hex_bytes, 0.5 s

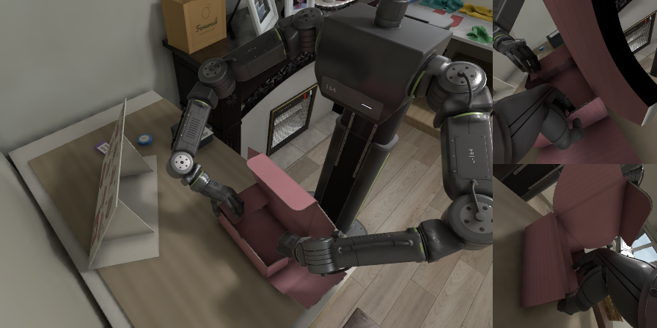R -39 741 490, 23 89 -39, 96 -27 -6, 57, tips 12 4 105, 18 75 105, 3 74 105, -11 74 102, -23 74 92. L 148 777 389, 20 97 10, 69 -7 -72, 0, tips 14 -29 90, 17 -41 89, 5 -37 52, -9 -36 47, -18 -35 43. Base. Camera 824, 1 73 68, 100 -2 0

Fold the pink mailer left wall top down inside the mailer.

8287FE81D97C7D86D55328008008008097F180B800800800800800800800800800800800800800800800FE4800800800800800800800800800800800800800800800800800800
